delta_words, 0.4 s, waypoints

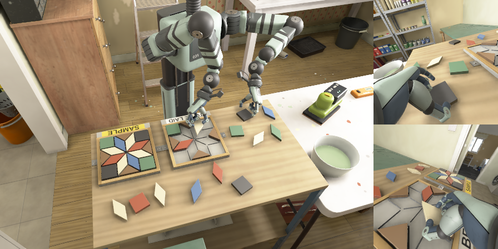R 42 824 752, 19 82 -54, -95 0 -32, 21, tips 14 16 91, 14 62 92, 5 38 53, -9 37 47. L 264 843 859, -50 82 -29, -51 0 86, 40, tips 13 -3 97, 12 -75 98, 5 -36 62, -8 -34 55. Base. Camera 874, -1 73 68, 100 1 0

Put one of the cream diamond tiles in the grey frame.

R left 13 down 7 away 6 tipaway 1 cw 4 tipleft 1 close 15t499502499i501496498m500499501r500499501 L near 1 close 1t500500500i500499500m500500500r500500500 B500500500
